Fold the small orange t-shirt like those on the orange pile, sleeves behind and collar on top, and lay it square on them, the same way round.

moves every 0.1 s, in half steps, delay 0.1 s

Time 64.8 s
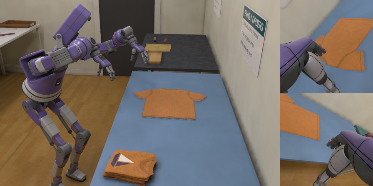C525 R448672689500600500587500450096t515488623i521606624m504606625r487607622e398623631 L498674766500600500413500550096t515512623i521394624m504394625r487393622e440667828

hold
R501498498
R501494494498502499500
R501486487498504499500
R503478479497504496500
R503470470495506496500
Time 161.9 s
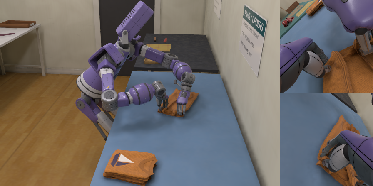C525 R534724676501600500535499594001t514542622i525556624m504559624r487556622e460685628 L564724665499600499535501594000t517457622i519441625m505443624r487447622e553671757

Rt507534481i496479490 Lt504466480i500526488
Rr500498500 Lr500501500
Rt508534480i497479490m502487495 Lm502511494r500501500
Rr500498499 Lm502512494
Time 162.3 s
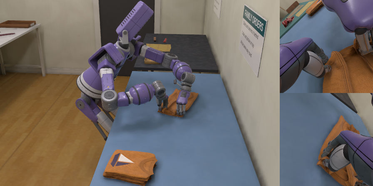C525 R534724676501600500535499594001t513542622i523556624m503559625r487555622e460685628 L563724666499600499535501594000t518457622i520441625m503444625r487448622e554671758

R500508500499500502500t508534480i497478490 L502508501
R500506500498500504500m501486494 L502506501503500499500
R502502501t508535480 L502502501
R502496501496500503500i499477489m500486494r500498500 L503496504
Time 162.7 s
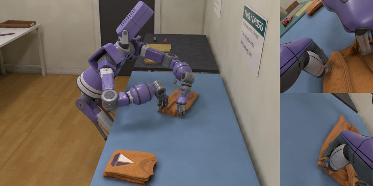C525 R534724677500600500535500594001t513542622i521556625m505559625r487554622e460685628 L563724666500600500535500594000t518457622i520441625m504444625r487448622e554671757

R501488503496500503500 L503488504498500499500
R500478504495500502500t508536479 L503480504497500501500r500501500
R502472505495500502500m501486494r501498499 L504472506495500502500t503465479
R505470509495500502500 L504468511495500502500
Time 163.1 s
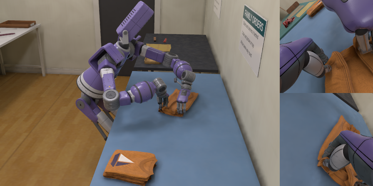C525 R534721677498600497535503594001t512542622i520557625m503558625r487553622e462684628 L564721666499600499535502594000t518457622i520441626m504444625r487449622e554670759

R507468514494500504500i499476489 L507468514495500502500
R509464519494500504500m503486494 L508464517494500504500i500527487
R510462522494500504500i499476488r500498500 L510462522494500504500
R512462527492500503500t508537478m502485493 L512462527492500503500
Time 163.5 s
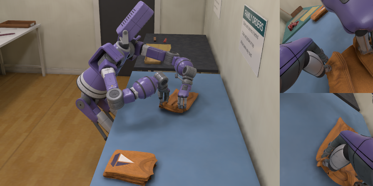C525 R536714680496600493535508593001t513541623i522556625m504558626r488553622e468683629 L565713669498600494535507594000t517457622i520441626m504444625r487449622e557668764

R513462533492500503500 L514462531492500503500
R516462536492500503500 L516464536492500503500e514488546
R517464539492500503500 L518466542492500503500
R519468544492500503500 L519468544494500504500
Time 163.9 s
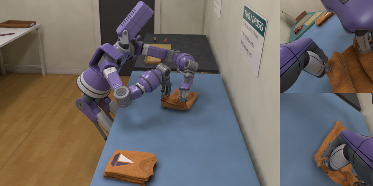C525 R539705687494599487535514593001t513541623i521556625m504558626r487552622e478681631 L568705676496599488535513593000t517457622i519441626m504444625r487449622e559666772

R520472547492500503500 L520470547494500504500
R522474548495500502500 L522474548494500504500
R520478547495500502500 L522480548494500504500
R520482547493500501500 L522482548492500503500
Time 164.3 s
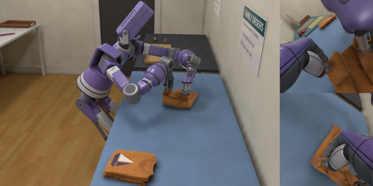C525 R543699696492598482534519592001t513541623i521556625m504558625r487552622e491678637 L573699686494598483534518592000t517457622i519441626m504444625r487449622e561666782

R520486547492500503500 L522488548492500503500
R519488544494500504500 L519490544494500504500e500502538
R517492539495500502500 L517494539495500502500e500498533
R517496534496500500500 L517496534495500502500
